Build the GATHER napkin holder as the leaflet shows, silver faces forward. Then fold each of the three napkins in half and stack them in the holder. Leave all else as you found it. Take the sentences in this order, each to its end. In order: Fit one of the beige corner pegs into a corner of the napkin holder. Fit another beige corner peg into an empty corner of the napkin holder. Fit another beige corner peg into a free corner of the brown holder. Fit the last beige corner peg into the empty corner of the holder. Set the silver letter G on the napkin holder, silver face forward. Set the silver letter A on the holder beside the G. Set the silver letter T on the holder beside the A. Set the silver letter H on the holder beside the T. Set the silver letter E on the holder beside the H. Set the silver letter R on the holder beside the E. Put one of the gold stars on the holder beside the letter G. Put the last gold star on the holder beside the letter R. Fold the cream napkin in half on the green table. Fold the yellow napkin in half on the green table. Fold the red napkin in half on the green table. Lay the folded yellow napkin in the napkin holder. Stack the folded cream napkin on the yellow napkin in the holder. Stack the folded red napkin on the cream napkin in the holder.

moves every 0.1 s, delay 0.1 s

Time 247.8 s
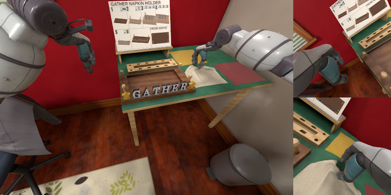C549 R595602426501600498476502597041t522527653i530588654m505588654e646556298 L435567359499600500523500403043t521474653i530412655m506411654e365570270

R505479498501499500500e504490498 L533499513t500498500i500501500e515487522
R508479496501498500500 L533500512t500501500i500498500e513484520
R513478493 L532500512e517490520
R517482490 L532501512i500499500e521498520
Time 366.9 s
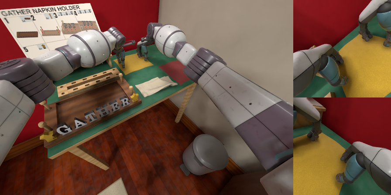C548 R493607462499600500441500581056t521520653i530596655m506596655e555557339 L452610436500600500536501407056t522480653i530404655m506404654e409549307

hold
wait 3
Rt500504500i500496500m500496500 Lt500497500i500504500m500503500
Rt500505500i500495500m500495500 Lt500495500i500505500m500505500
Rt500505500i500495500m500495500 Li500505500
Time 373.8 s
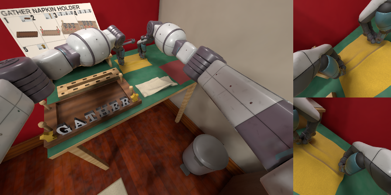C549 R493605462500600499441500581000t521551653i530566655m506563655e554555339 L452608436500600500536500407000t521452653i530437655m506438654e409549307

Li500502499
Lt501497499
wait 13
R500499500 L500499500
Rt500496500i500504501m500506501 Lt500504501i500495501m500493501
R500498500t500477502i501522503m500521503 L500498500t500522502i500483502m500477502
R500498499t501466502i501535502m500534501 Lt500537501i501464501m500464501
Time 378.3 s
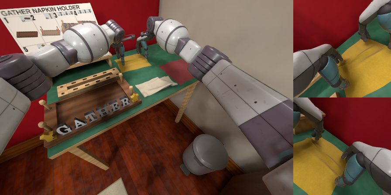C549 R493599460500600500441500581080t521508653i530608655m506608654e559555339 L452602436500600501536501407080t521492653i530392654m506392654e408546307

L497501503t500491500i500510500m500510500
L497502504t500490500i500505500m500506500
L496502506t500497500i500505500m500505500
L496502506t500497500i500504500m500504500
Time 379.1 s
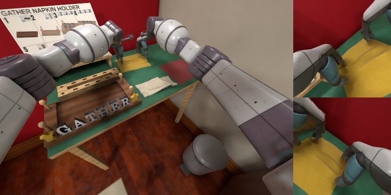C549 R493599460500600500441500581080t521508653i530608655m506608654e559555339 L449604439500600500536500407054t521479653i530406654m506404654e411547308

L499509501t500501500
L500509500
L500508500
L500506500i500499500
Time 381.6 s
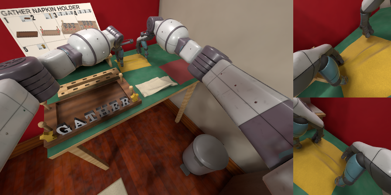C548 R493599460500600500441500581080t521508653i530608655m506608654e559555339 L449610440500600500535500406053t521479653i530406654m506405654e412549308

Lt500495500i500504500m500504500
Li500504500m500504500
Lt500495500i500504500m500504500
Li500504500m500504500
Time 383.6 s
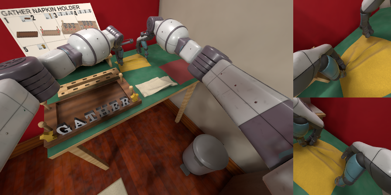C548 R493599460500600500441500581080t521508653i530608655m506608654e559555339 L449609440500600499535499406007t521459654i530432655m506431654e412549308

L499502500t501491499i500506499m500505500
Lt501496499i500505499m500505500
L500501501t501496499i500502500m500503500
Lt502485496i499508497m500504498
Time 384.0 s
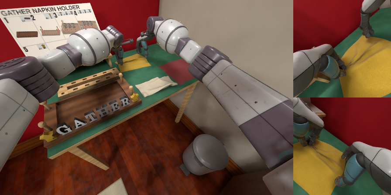C548 R493599460500600500441500581080t521508653i530608655m506608654e559555339 L449609440500600500535499406001t521457654i530436655m506436655e412549308

L500502500t503473491i499515494m501507496
Lt504465486i498521490m501510494
L500502499
hold
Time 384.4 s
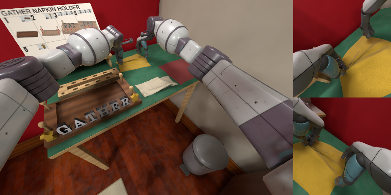C548 R493599460500600500441500581080t521508653i530608655m506608654e559555339 L449609440500600500535500406000t522454654i532437655m506438654e412549308

L501502500i496520491
hold
hold
L501501499
hold
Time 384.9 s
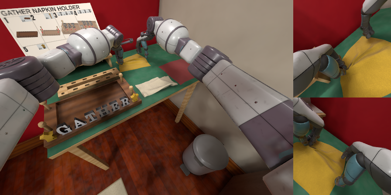C548 R493599460500600500441500581080t521508653i530608655m506608654e559555339 L449609440500600500535500406000t522453654i533437655m506439653e412549308

L500502500
L500502500
hold
hold
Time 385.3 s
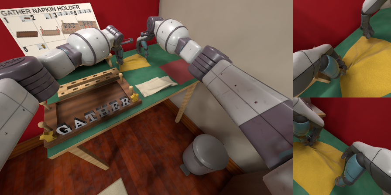C548 R493599460500600500441500581080t521508653i530608655m506608654e559555339 L449609440500600500535500406000t522453654i533436655m506439653e412549308

hold
L500501500
hold
hold
L500502500
hold
L500501500
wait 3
Lt503473488i496517492m500504497
L500502501t501493496i497498499m500489501
L499502502t499520500i499476500m500471502
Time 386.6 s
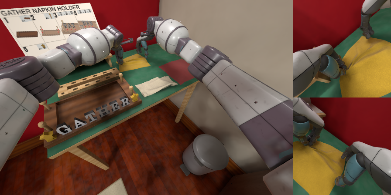C548 R493599460500600500441500581080t521508653i530608655m506608654e559555339 L449609440500600500535500406000t522453654i532436655m506439653e412549308

L499501503t500530501i499467501m500467502
L498500503t500532501i499477500m500478500
L498499502t500516500i499486499m500489500
L498499502t500505500m500496500
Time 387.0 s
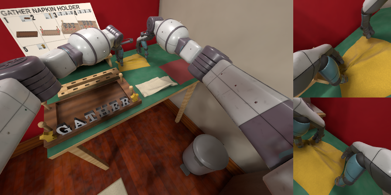C549 R493599460500600500441500581080t521508653i530608655m506608654e559555339 L448609441500600499535499406055t521481653i530406655m506404655e413549309

L499500503m500498500
L499500503t500499500i500499500
L499500502
L498500502
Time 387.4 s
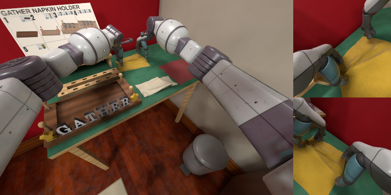C549 R493599460500600500441500581080t521508653i530608655m506608654e559555339 L448609442500600499535499406061t521483653i530401655m506402655e414549309

L498501502
L499502502
L500502503
L499502503
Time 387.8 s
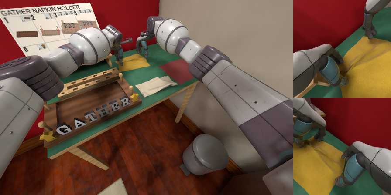C549 R493599460500600500441500581080t521508653i530608655m506608654e559555339 L447609442500600499535499406061t521482653i530401655m506402655e415549309

L499501503
L499502502
L498502502
L498501503
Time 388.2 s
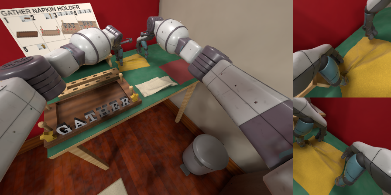C548 R493599460500600500441500581080t521508653i530608655m506608654e559555339 L447610444500600500535500406060t521483653i530403655m506402654e417549310

L498502503
hold
L499502501i500498500
hold
hold
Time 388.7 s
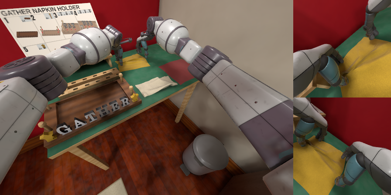C548 R493599460500600500441500581080t521508653i530608655m506608654e559555339 L446610444500600500535500406060t521483653i530403655m506402654e418549310

Lt501500500i500497500m500497500
L498502502t500504500i499493500m500493500
Lt500509499i499488499m500488500
L498502503t500513499i500484499m500485500
L498501503501500501500t500514500i500483499m500482500
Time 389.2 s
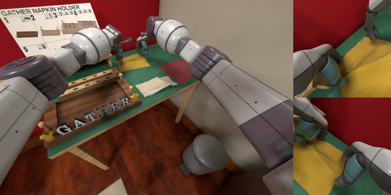C548 R493599460500600500441500581080t521508653i530608655m506608654e559555339 L446610445500600500535500406070t521487653i529396654m506397654e418549310

L498501503t500510500i500491500m500481499
L498502502500500500500t500506500m500484498
L499502502m500495500
L499501502t499503500m500505501
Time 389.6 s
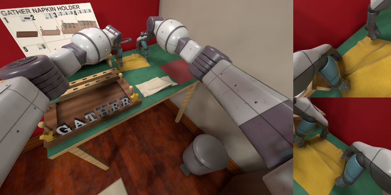C549 R493599460500600500441500581080t521508653i530608655m506608654e559555339 L445610446500600500535500406102t522501653i529381654m506375653e419549311

L499501503m500508501
L498502503t500501500m500508501
L498502502t500499500m500508501
L498502502m500507501
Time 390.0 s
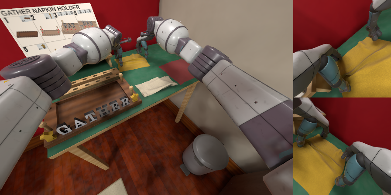C548 R493599460500600500441500581080t521508653i530608655m506608654e559555339 L445610447500600500535500406104t521504653i529381654m506378654e421549311

L498502502i501501501m500506501
L498502502t500499501m500506501
L498502502t500499500
L498502502
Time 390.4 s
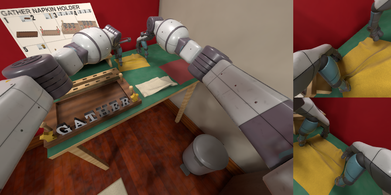C548 R493599460500600500441500581080t521508653i530608655m506608654e559555339 L444610448499600501535501406101t521503653i530381655m506382654e422549311

Lm500502500
hold
Lm499500500
Lm499499500
hold
Lm499498500
hold
L499498500m499498500
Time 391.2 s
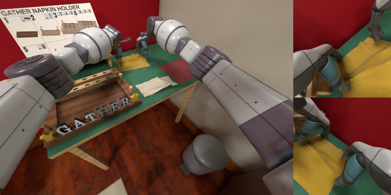C548 R493599460500600500441500581080t521508653i530608655m506608654e559555339 L444610449499600501535501406098t521502653i530382655m506384654e423549312

L499494500m499497500
L500490500
L501489500m500499500
L500492500
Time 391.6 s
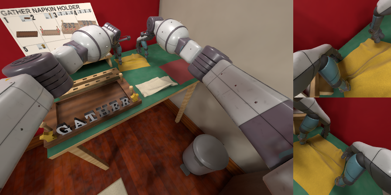C549 R493599460500600500441500581080t521508653i530608655m506608654e559555339 L444607448500600500535500406100t521502653i530382655m505382654e423548312

L500497500
hold
hold
L501500499t500497500m500502500
L502499498t500494500i500504500m500505500
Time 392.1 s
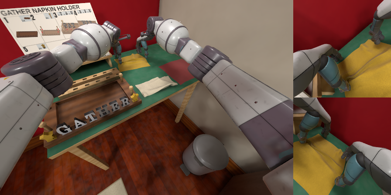C549 R493599460500600500441500581080t521508653i530608655m506608654e559555339 L444606448500600500535500406099t521502653i530382655m505382654e423547312

L502499497t500491500i500507500m500508500
L502499496500499500500t500490500i500510500m500510500
L502499495t500489500i500510500m500510500
L502499495500499500500t500489500i500510500m500511500
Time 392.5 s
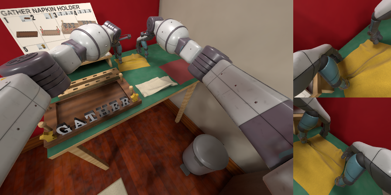C549 R493599460500600500441500581080t521508653i530608655m506608654e559555339 L445605447500600500536500407079t522491653i530391655m505392654e421547311

L503499495500499500500t500489500i500510500m500511500
L504499495500499500500t500490500i500511500m500511500
L505499494500499500500t500491500i500511500m500510500
L504499493t500492500i500507500m500505500
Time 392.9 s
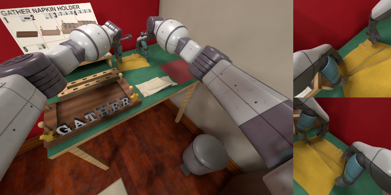C549 R493599460500600500441500581080t521508653i530608655m506608654e559555339 L446605445499600501537501407052t522477653i530405655m505406654e418547310

L504499493500499500500t500499500i500506500m500505500
L504498493t500498500i500504500m500504500
L505499493499499500500t500501500i500502500m501500500
L504499494499498500500t500493499i500505499m500502499
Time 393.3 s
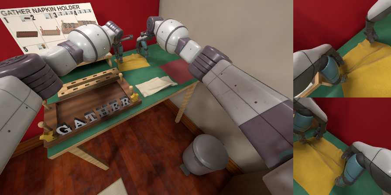C549 R493599460500600500441500581080t521508653i530608655m506608654e559555339 L448604442499600501538501408040t522473653i530413655m506412654e415547309

L504501495t500499500i500501500m500502500
L502504497i500501500m500500501
L501507498500499500500t500493499i500504499m500502500e500500500
L500507499t500499500i500499500m500501500
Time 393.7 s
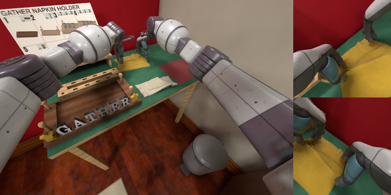C548 R493599460500600500441500581080t521508653i530608655m506608654e559555339 L449605440499600500540501408037t522471653i530415655m506413655e414548309

L500506500500499499500
L500507500
L500506501500499500500
L500505500
